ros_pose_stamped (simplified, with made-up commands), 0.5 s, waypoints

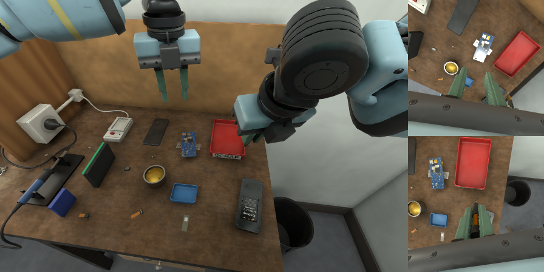R 504 -50 148, 33 13 -93, 34 -94 -1, 12. L 567 122 196, 0 0 -100, 35 -94 0, 32. Base. Head 8 45. Camera 236 11 410, 70 10 -71, 14 -99 0
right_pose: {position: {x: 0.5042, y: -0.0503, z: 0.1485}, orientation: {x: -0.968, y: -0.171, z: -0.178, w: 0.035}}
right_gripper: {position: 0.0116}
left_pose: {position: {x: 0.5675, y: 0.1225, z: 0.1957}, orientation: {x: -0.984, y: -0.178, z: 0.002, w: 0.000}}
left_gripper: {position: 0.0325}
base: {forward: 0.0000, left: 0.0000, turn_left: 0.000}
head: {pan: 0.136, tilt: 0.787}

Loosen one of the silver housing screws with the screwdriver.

right_pose: {position: {x: 0.4906, y: -0.0545, z: 0.1529}, orientation: {x: -0.985, y: -0.172, z: -0.014, w: 0.006}}
right_gripper: {position: 0.0000}
left_pose: {position: {x: 0.5674, y: 0.1222, z: 0.1960}, orientation: {x: -0.984, y: -0.179, z: 0.002, w: 0.000}}
